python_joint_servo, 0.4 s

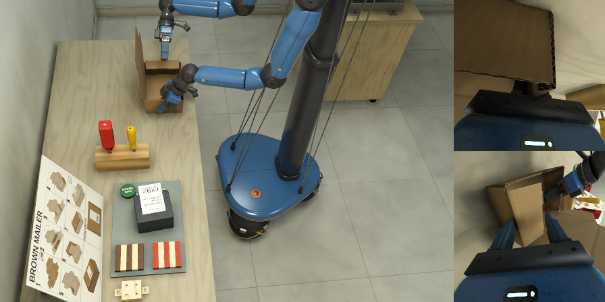R joints 13 9 81 49 -92 -8, 508 -140 104, 14 74 -66, 0 66 75, 62. L joints -21 4 80 -12 -53 22, 548 77 25, 54 -3 -84, 6 100 0, 13. Torso joints 835. Base. Camera 608 1436 1463, -16 -60 -78, -98 17 7
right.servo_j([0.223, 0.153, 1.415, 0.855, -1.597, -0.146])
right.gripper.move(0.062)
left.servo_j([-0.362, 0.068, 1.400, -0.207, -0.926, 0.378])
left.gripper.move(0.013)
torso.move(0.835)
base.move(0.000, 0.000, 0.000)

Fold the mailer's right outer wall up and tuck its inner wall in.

right.servo_j([0.150, 0.135, 1.497, 0.693, -1.567, -0.070])
right.gripper.move(0.044)
left.servo_j([-0.357, 0.077, 1.349, -0.207, -0.881, 0.383])
left.gripper.move(0.009)
base.move(0.000, 0.000, 0.001)
